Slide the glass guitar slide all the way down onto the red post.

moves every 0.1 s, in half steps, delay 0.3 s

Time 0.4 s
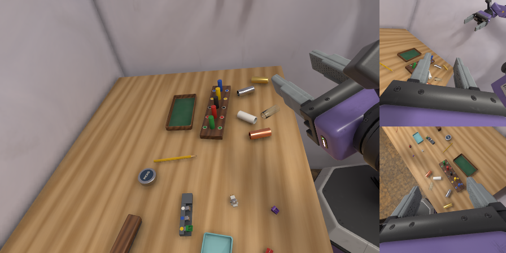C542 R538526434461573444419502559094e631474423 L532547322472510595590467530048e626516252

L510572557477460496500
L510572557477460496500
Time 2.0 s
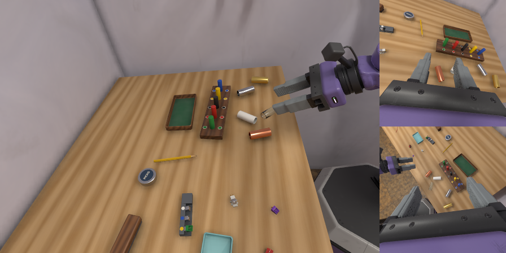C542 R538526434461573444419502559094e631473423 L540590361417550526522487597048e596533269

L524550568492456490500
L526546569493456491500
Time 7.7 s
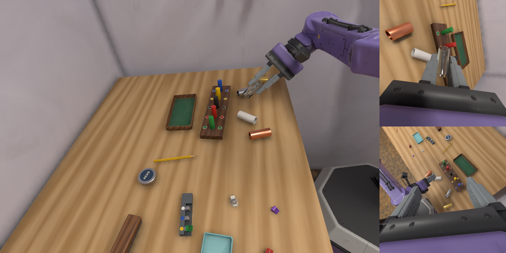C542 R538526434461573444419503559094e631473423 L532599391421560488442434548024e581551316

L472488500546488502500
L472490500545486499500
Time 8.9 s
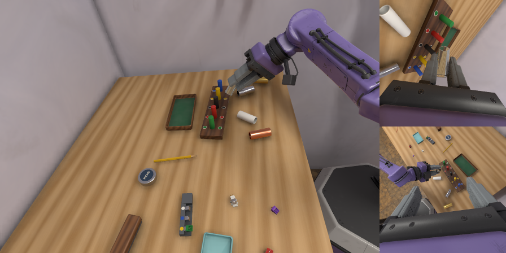C542 R538526434461573444419502559094e631474423 L518595391427566517432432472024e587571304

L475502499537482478500
L475504499535482477500
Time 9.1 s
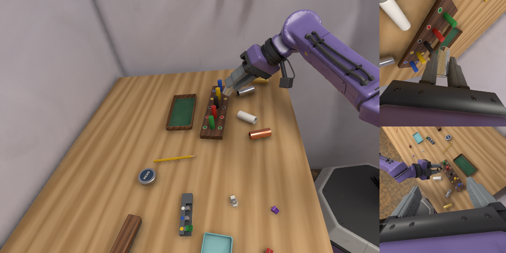C542 R538526434461573444419502559094e631474423 L516595391429567521431439461024e588574304

L474504501534480474500
L477506500533480473500
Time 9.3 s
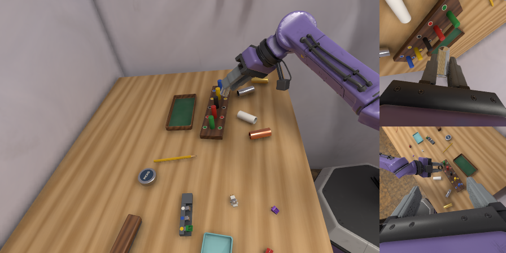C542 R538526434461573444419502559094e631474423 L513595391432569525429449451024e589576305

L475506499531478472500
L475508499529478471500
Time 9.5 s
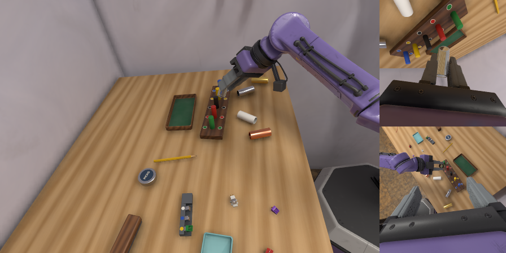C542 R538526434461573444419502559094e631474423 L511595391436572529429460442024e589577307

L476512497525478470500
L478516498522480471500
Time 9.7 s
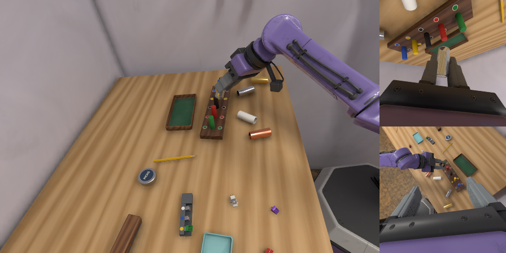C542 R538526434461573444419502559094e631474423 L509596391441574532430472434024e589577309

L480520498517482475500
L485526498513486482500
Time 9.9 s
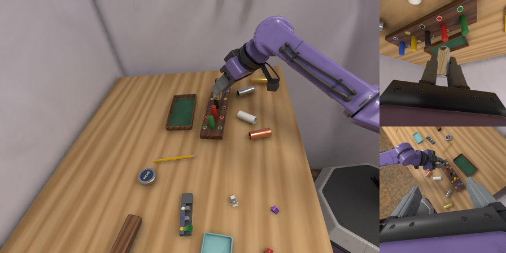C542 R538526434461573444419502559094e631474423 L507597391446577534433484428024e589577311

L488528497508490486500
L492522498504494493500
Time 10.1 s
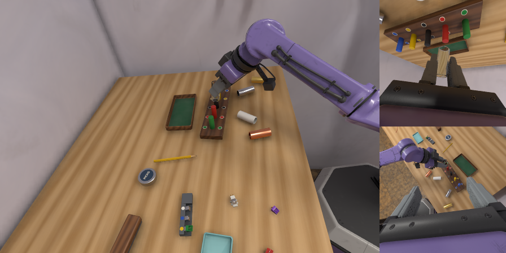C542 R538526434461573444419502559094e631474423 L505599391450579535436494424024e589577313

hold
hold
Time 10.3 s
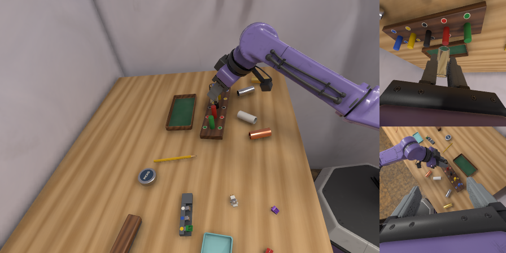C542 R538526434461573444419502559094e631474423 L504601391453580536438499421024e589577315

hold
hold
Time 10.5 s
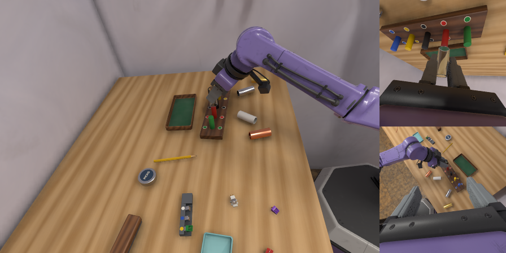C542 R538526434461573444419502559094e631474423 L503602391453581536439500420024e589577315

L499500502
L498502503
L498506503
L499510502
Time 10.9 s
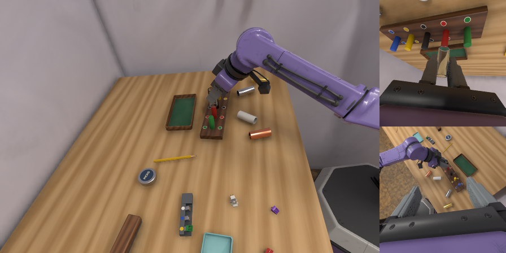C542 R538526434461573444419502559094e631474423 L503603391453581536439500420024e589577316

L500512500
L500512500
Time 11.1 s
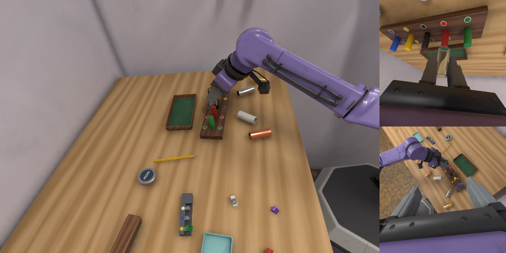C542 R538526434461573444419502559094e631474423 L503603391453581536439500420024e589577316

L500512500
L502512501
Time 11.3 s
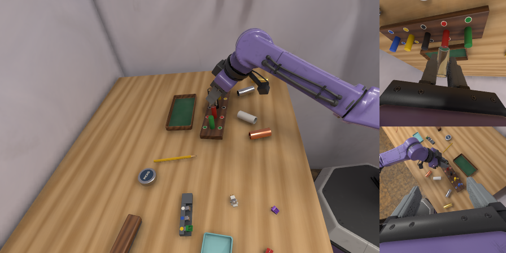C542 R538526434461573444419502559094e631474423 L503604391453581536439500420024e589578316

L502514501
L500514500
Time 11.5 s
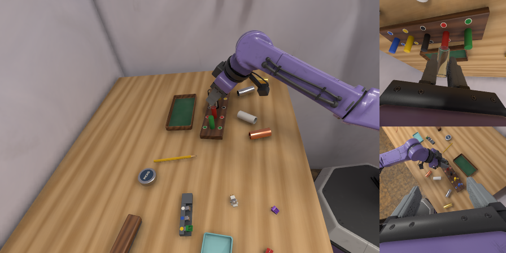C542 R538526434461573444419502559094e631474423 L503605391453581536439500420024e589578316

L500514500
L500512500
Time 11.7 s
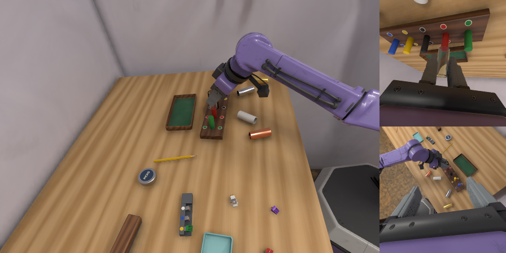C542 R538526434461573444419502559094e631474423 L503606391453581536439500420024e590578316

L501512498
L501514498
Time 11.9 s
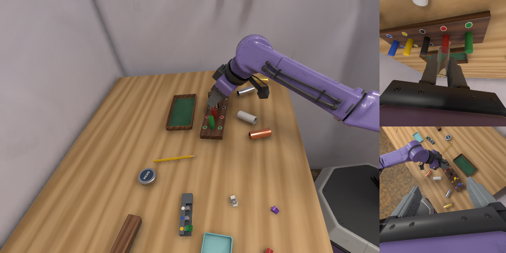C542 R538526434461573444419502559094e631474423 L503607391453581536439500420024e590579317

L501514498
L500514500
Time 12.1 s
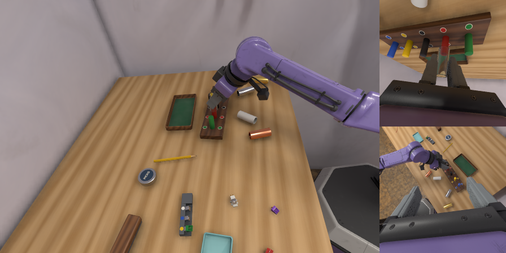C542 R538526434461573444419502559094e631474423 L503608391453581536439500420024e590579317

L500512500
L500512500
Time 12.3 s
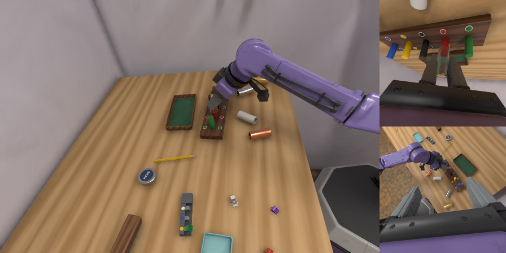C542 R538526434461573444419502559094e631474423 L503610391453581536439500420024e590580317

L500512500
L500514500
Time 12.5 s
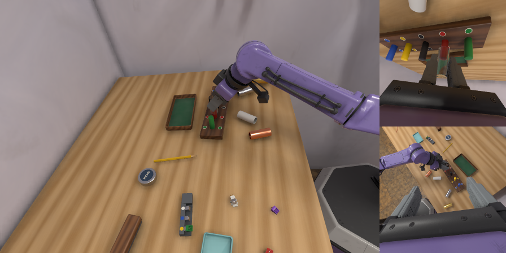C542 R538526434461573444419502559094e631474423 L503611391453581536439500420024e591580317

L500514500
L500512500
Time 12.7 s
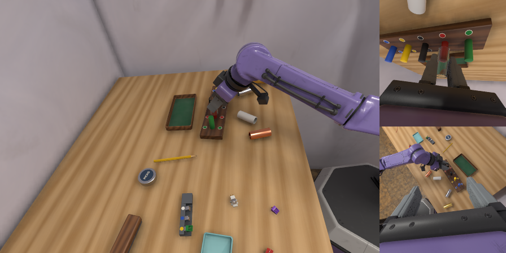C542 R538526434461573444419502559094e631474423 L503612391453581536439500420024e591581317

L500510500
L500510500
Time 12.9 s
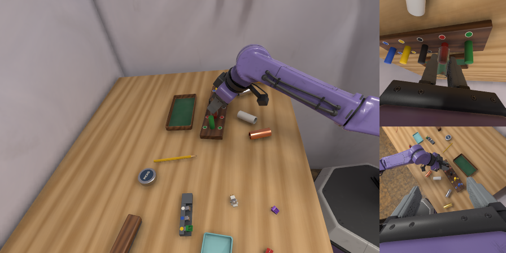C542 R538526434461573444419502559094e631474423 L503613391453581536439500420024e591581317

L501508498
L501506498
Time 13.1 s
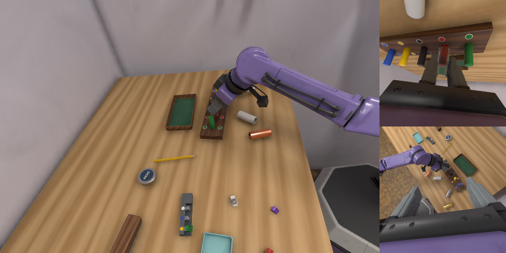C542 R538526434461573444419502559094e631474423 L503614391453581536439500420024e591581317

hold
L500502500
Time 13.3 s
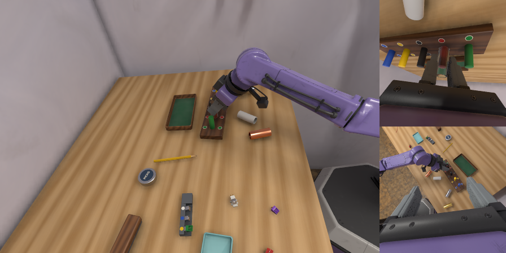C542 R538526434461573444419502559094e631474423 L503615391453581536439500420024e592582317

hold
hold
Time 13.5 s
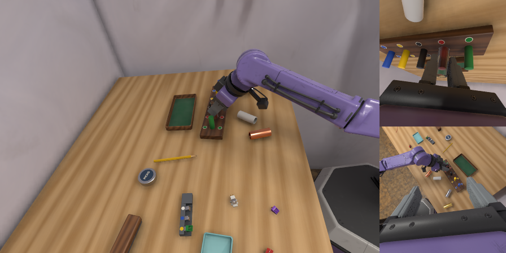C542 R538526434461573444419502559094e631474423 L503616391453581536439500420024e592582317

L500502500500500500511
hold
hold
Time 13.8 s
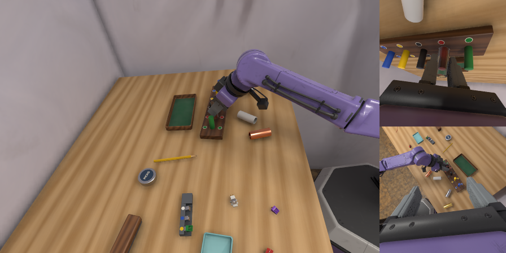C542 R538526434461573444419502559094e631474423 L503616391453581536439500420024e592582317

hold
hold
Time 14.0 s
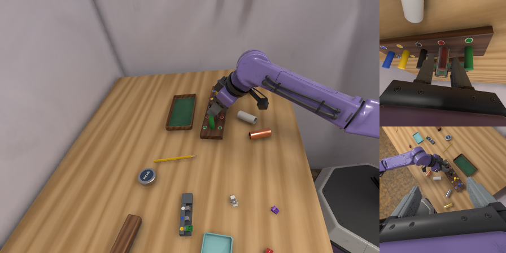C542 R538526434461573444419502559094e631474423 L503616391453581536439500420035e592582317

hold
L500494500
L503486499
L508470495
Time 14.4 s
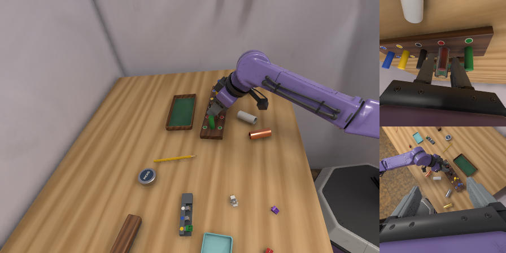C542 R538526434461573444419502559094e631474423 L503616391453581536439500420035e592582317

L512452491
L518432485
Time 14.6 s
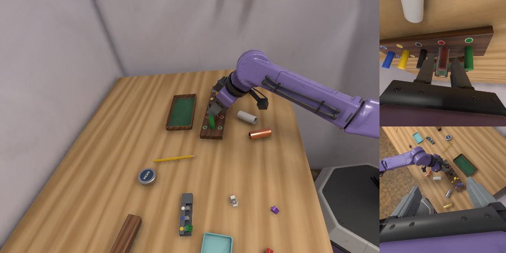C542 R538526434461573444419502559094e631474423 L503615391453581536439500420035e592582317

L526416480
L534408474
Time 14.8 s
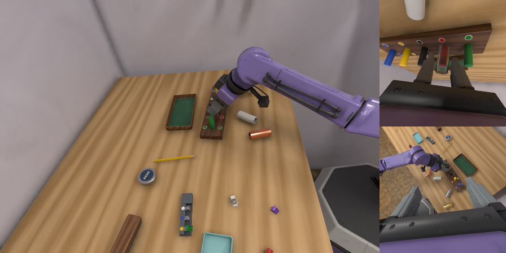C542 R538526434461573444419503559094e631474423 L504612391453581536440500420035e591581315

L541404471
L544412470
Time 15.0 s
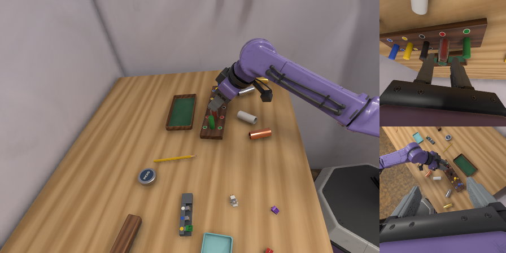C542 R538526434461573444419503559094e631474423 L506605389453581536440500420035e590580312

L540424473
L528446480
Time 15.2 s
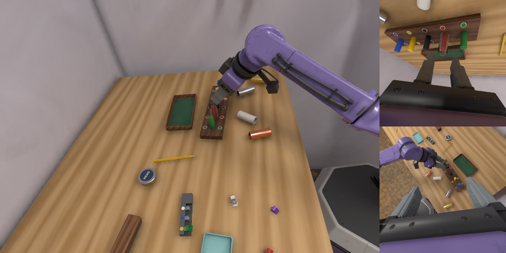C542 R538526434461573444419503559094e631474423 L509597386453580536440500420035e589578308

L516470489
hold
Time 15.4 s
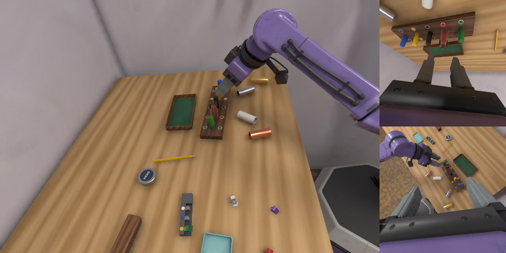C542 R538526434461573444419503559094e631474423 L513589384453580536440500420035e589576304

hold
hold
